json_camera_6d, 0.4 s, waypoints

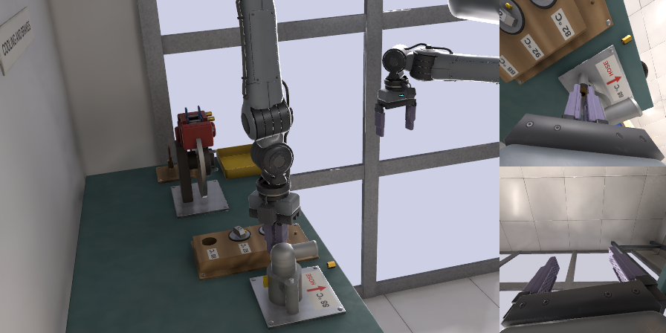R 431 -113 1638, 7 92 40, -92 21 -32, 94. L 57 169 1163, 7 92 39, 88 13 -46, 12. Base. Camera 715, -7 -92 -40
{"right": {"position": [0.431, -0.113, 1.638], "rotation": [0.379, 0.342, -0.860, -0.923, 0.210, -0.323], "gripper": 0.094}, "left": {"position": [0.057, 0.169, 1.163], "rotation": [0.473, -0.375, 0.797, 0.878, 0.131, -0.460], "gripper": 0.012}, "base": [0.000, 0.000, 0.000]}

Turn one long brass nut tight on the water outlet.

{"right": {"position": [0.430, -0.113, 1.639], "rotation": [0.379, 0.342, -0.860, -0.923, 0.210, -0.323], "gripper": 0.094}, "left": {"position": [0.056, 0.169, 1.163], "rotation": [0.510, -0.369, 0.777, 0.857, 0.148, -0.493], "gripper": 0.027}, "base": [0.000, 0.000, 0.000]}
